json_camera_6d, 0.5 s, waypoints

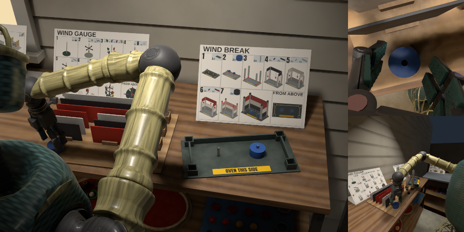R -438 81 1526, 13 72 68, 75 38 -55, 70. Base. Camera 1040, -3 -79 -61
{"arm": {"position": [-0.438, 0.081, 1.526], "rotation": [0.652, -0.580, 0.489, 0.747, 0.380, -0.545], "gripper": 0.070}, "base": [0.000, 0.000, 0.000]}

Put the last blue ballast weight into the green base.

{"arm": {"position": [-0.438, 0.108, 1.547], "rotation": [0.657, -0.575, 0.487, 0.743, 0.387, -0.545], "gripper": 0.070}, "base": [0.001, 0.000, -0.001]}
